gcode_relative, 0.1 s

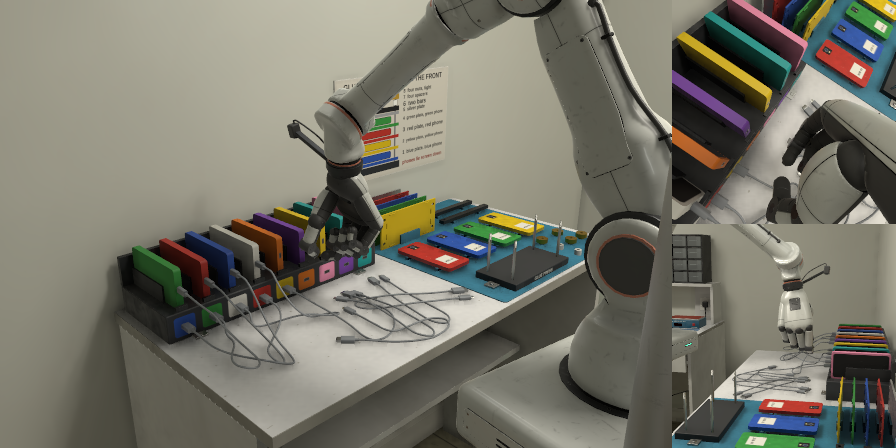R 644 108 98, 7 50 -87, 24 -85 -47, 7, tips 24 47 155, 25 88 157, 9 62 105, -14 57 94, -30 55 85. Base. Camera -317 684 572, 79 -51 -34, -55 -84 -2

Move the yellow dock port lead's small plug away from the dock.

G91 G1 X-3.8 Y-9.6 Z-7.3 A-4.2 B-1.2 C3.2 S6.5
